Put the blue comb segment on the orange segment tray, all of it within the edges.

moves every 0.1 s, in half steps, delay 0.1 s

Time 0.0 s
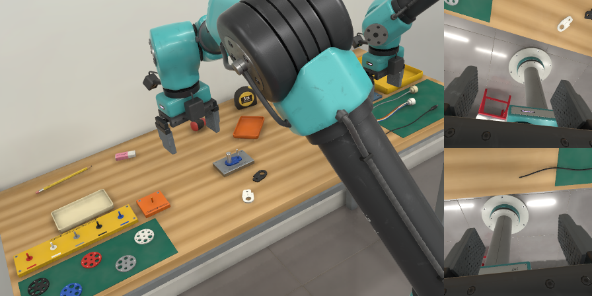C535 R580652510500600500581500558094 L467628445500600500582500558094

hold
R492502500500496500500
R480504499500492500500
R460508501500484500500
R439512501500474500500
R423516502500468500500
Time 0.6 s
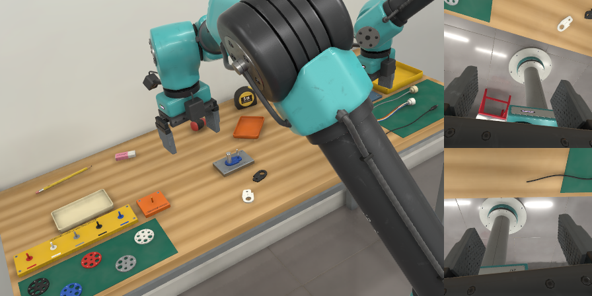C535 R571654510500600500573500568094 L467628445500600500582500558094

R416516500500466500500
R412518501500464500500
R412518501501464501500
R412518501501462501500
R414518500500464500496
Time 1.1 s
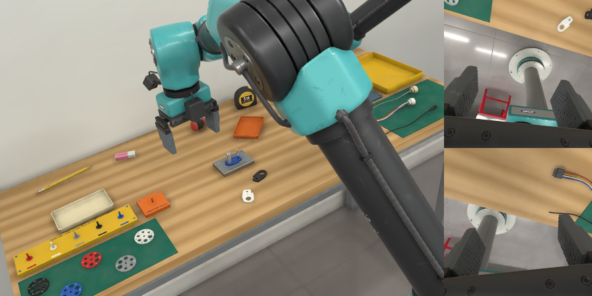C535 R548659510500600500546500589094 L467628445500600500582500558094

R412520501500464500500
R414520500500464500487
R415520501500464500500
R412522501501462501489
R414524500501462501500
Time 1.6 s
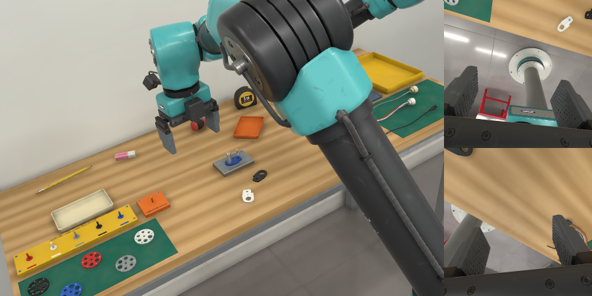C535 R523664510501600500512500599072 L467628445500600500582500558094

R414524500500464500489
R415526501500464500500
R415526501500464503495
R418528502500464503500
R416532500500464500500
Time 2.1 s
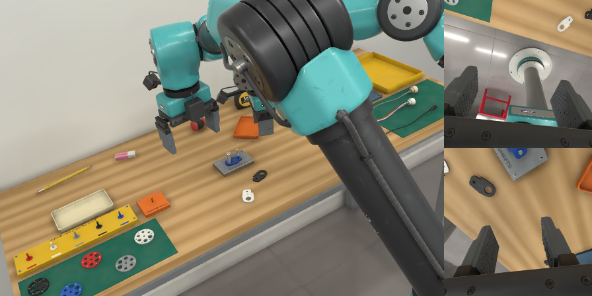C535 R502671510500600500480500598057 L467628445500600500582500558094

R419534500500464500500
R425538501501466501500
R445532501501474501500
R462524500500482500500
R482512500501492501500
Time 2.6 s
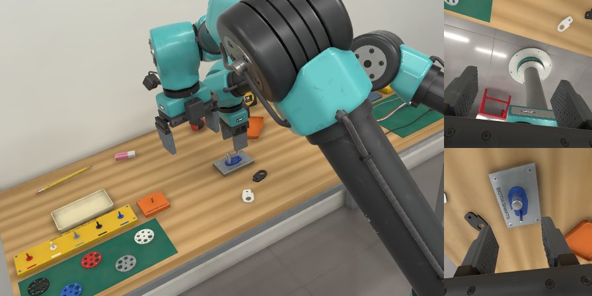C535 R483680510500600500452500588057 L467628445500600500582500558094

hold
hold
R500502500500500500500
R500510500
R499522499500500500488
R499538499
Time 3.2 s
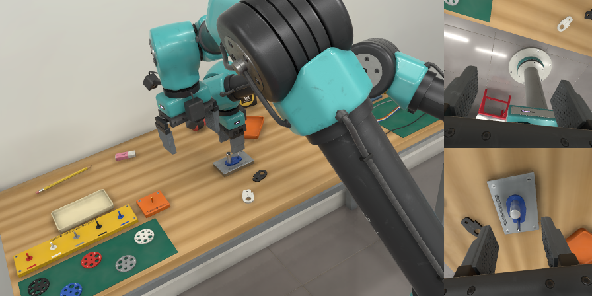C535 R481682510500600500450500587057 L467628445500600500582500558094

R499548499500500500488
R499548499
R499538499
R500524500
R501514501
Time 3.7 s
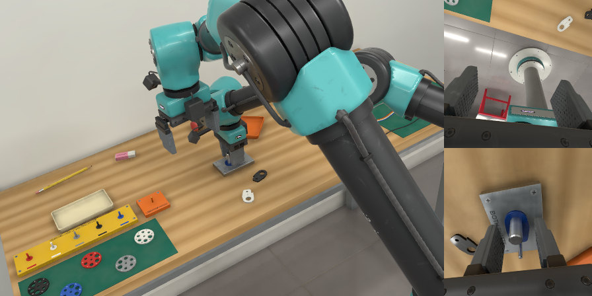C535 R481693509500600500450500587041 L467628445500600500582500558094

R500508500
hold
hold
R500500500500500500460
hold
